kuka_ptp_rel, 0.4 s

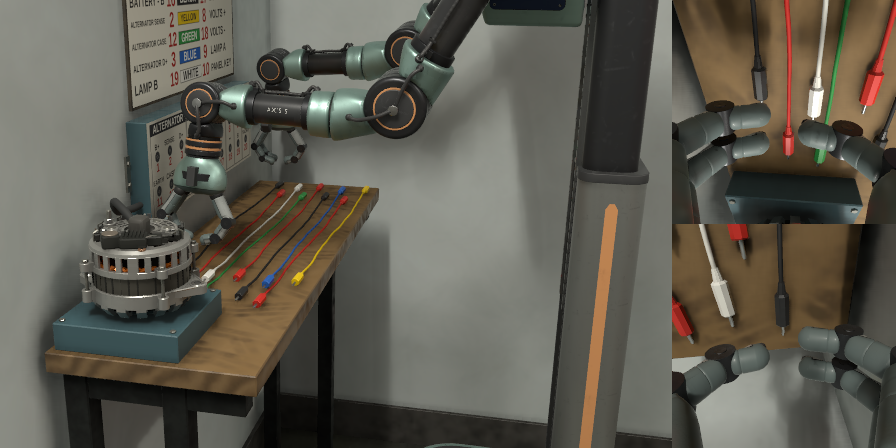R joints 35 11 50 1 -84 -4, 588 -376 58, 1 -15 -99, 100 -4 1, 19, tips 0 -18 130, 12 17 131, -12 17 131. L joints 24 -5 69 -13 -88 -1, 563 233 58, 8 15 -99, -100 6 -7, 18, tips 0 18 129, 12 -17 130, -12 -17 131. Torso joints 819. Base. Camera 60 1459 501, 20 -93 -30, -98 -21 1

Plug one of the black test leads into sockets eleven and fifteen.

R: PTP_REL {A1 -0.45, A2 -0.36, A3 -0.79, A4 -0.57, A5 2.02, A6 0.94}
R: GRIP(18.4)
L: PTP_REL {A1 1.23, A2 0.11, A3 -3.26, A4 0.51, A5 1.70, A6 1.30}
L: GRIP(18.5)
